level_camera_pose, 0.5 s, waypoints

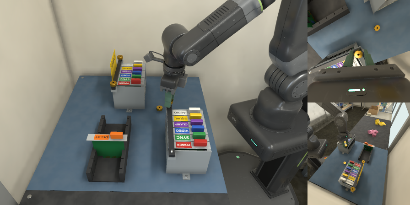R 58 505 612, -5 100 2, 35 0 94, 31. Camera 650, 0 64 77, 100 -1 0
R514626403495600502535500594031

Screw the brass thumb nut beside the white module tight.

R514626403500600500436499577031
